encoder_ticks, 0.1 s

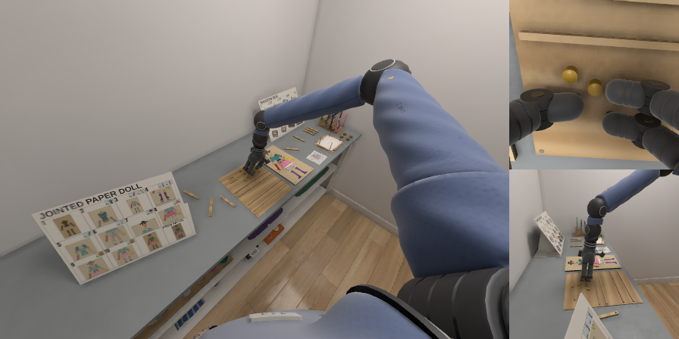R joints 99 32 -124 92 -52 1 30, 861 -188 13, 15 8 -98, -51 86 0, 16, tips 0 -20 159, 15 18 160, -15 18 160. Torso joints 717. Base. Camera 138 -24 732, 70 -16 -69, -22 -97 0
3173,2409,638,3097,1456,2059,2389,16,0,-20,159,15,18,160,-15,18,160,717,0,0,2048

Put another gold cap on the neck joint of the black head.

3168,2409,638,3094,1459,2056,2387,16,0,-20,159,15,18,160,-15,19,160,717,0,0,2048
